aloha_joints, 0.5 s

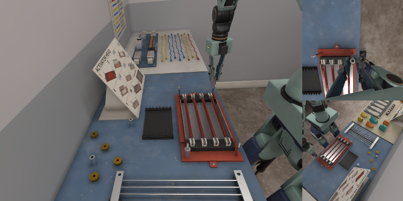R joints 37 29 -30 124 26 33 -10, 207 -349 121, 0 0 -100, -97 -25 0, 18. Torso joints 402. Base. Camera 451 459 564, 8 -82 -57, -100 -4 -8
[0.651, 0.504, -0.518, 2.169, 0.449, 0.575, -0.179, 0.13, 0.402, 0.000, 0.000, 0.000]

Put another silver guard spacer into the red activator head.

[0.679, 0.522, -0.492, 2.170, 0.475, 0.555, -0.208, 0.07, 0.402, 0.000, 0.000, 0.000]
